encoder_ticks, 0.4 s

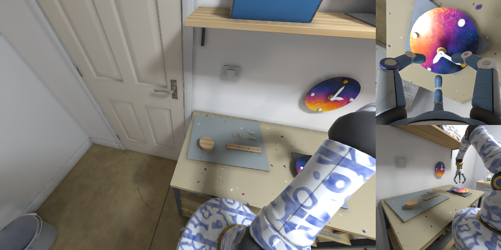R joints 26 37 -22 81 6 66 -44, 438 -361 120, -12 -8 -99, 99 -4 -11, 57, tips 0 -36 138, 32 19 140, -31 18 140. Torso joints 523. Base. Camera 16 171 686, 65 17 -74, 25 -97 0
2340,2468,1798,2966,2112,2802,1543,57,0,-36,138,32,19,140,-31,18,140,523,0,0,2048

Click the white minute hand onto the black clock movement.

2341,2442,1794,2914,2102,2880,1544,75,0,-45,146,39,23,146,-40,23,146,523,0,0,2048
